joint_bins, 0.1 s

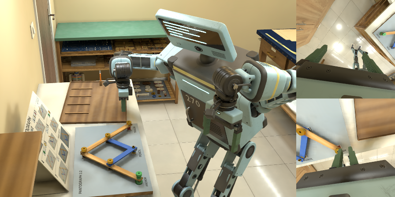R joints 78 71 -48 137 89 -104 94, 337 -309 128, 0 0 -100, -52 -85 0, 19. L joints 1 132 34 84 128 -99 18, 453 419 388, 0 0 -100, 0 -100 0, 110. Torso joints 443. Base. Camera 1245 1062 1067, -54 -70 -47, -79 61 1

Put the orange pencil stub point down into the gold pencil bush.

120 151 130 126 132 142 106 43 128 128 128 128 128 128 128 255 128 128 128 128
